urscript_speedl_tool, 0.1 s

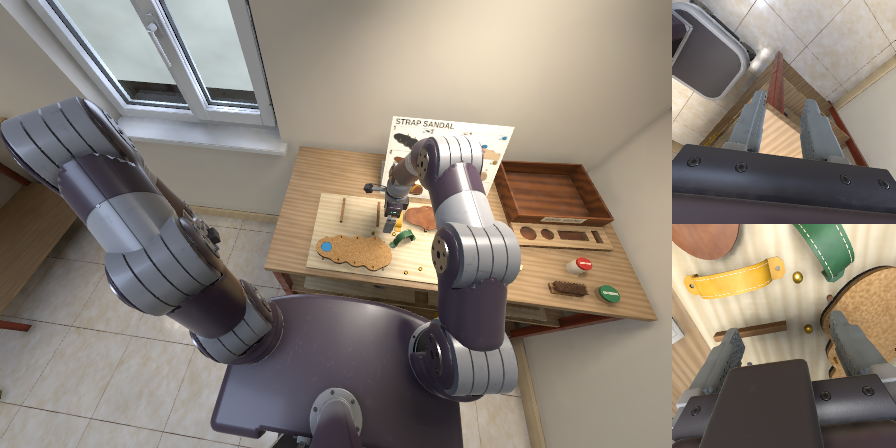R 185 760 475, -1 100 -1, -14 -1 -99, 94. L -354 682 295, -1 100 1, -42 -1 91, 38. Base. Camera 846, 0 86 51, 100 0 0

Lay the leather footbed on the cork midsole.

speedl(in_tool([0.213, -0.125, 0.005, 0.00, 0.00, 0.00]), a=5) # right
rq_move(0) # right
speedl(in_tool([0.000, 0.000, 0.000, 0.00, 0.00, 0.00]), a=5) # left
rq_move(151) # left
set_base([0.000, 0.000, 0.00])
